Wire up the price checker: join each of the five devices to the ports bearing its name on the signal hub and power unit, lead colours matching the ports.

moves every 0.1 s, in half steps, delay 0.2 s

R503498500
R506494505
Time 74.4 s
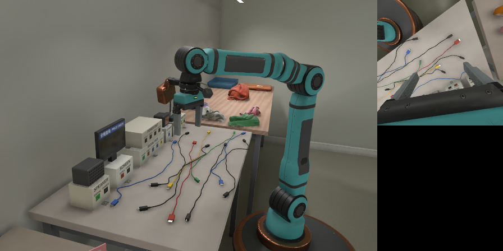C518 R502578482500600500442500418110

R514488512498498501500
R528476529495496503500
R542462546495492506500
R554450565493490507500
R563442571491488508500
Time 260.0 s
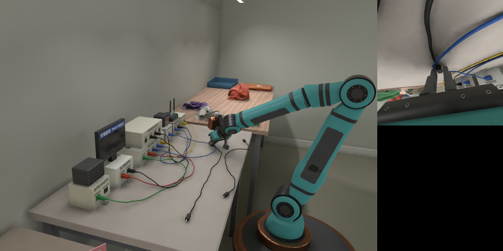C518 R536646624465570562413500451014

R501496498
R501486498
R502470497
R502444497500496500500
R504418493499492502500
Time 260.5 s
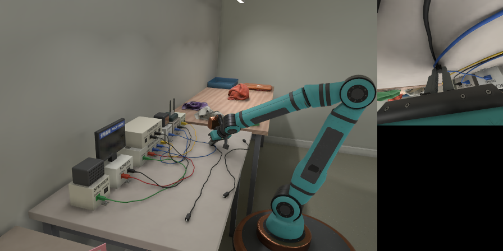C518 R536645624465571562413500451011

R497394485499484502500
R486382473500478500500
R460396451500474500500
R434418429502472501500
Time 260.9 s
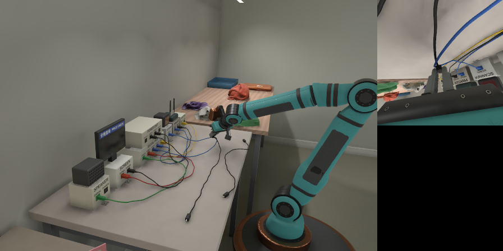C518 R536630623461571559416499446011

R416442411502472501500
R408458404500472500500
R404470400499472502500
R402478399499474501500
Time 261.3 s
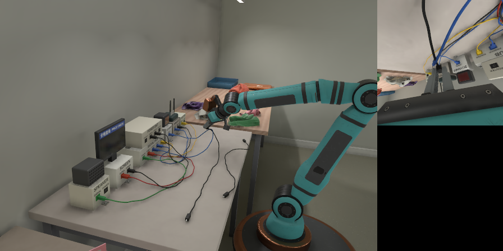C518 R525616610452570553426500433011

R401488398499474501500
R402496397499474501500
R401504398498472501500
R400506397498472501500
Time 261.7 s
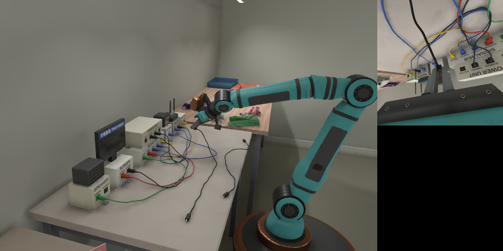C518 R507612593445570545437500422011

R400506397500474500500
R400506398500474500500
R401508401498474501500
R403512410498474501500
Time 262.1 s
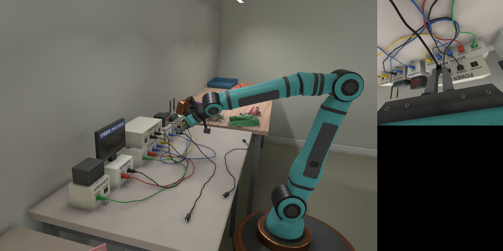C518 R490613575439570535450500413011

R405520435499476503500
R410526461499478503500
R423526490499482503500
R438522506500488500500
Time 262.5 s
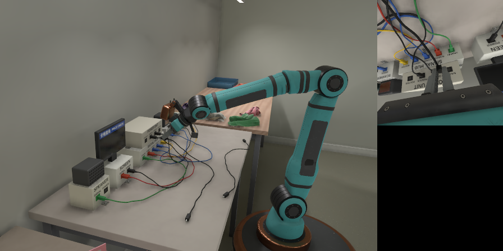C518 R473616561434570526464500407011

R458512512
R473504508
hold
R496496501
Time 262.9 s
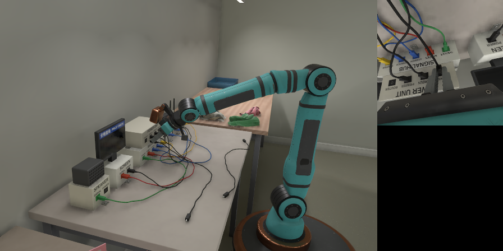C518 R462620562432571521471500404011

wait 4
R504496501
hold
hold
hold
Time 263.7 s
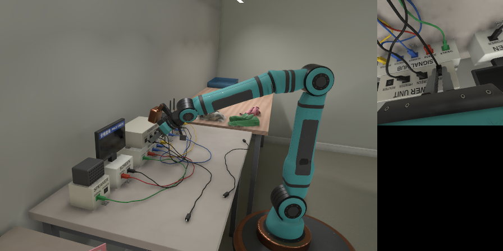C518 R461620562432570521470500404011

hold
R503498501499498496500
R501498502497496490500
R497496503
R492498502
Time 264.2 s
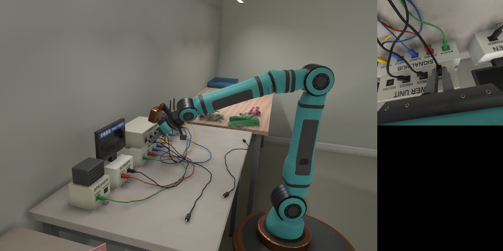C518 R461620562433571520471500404011

R490496503
R488498503
R489496505
R489498505
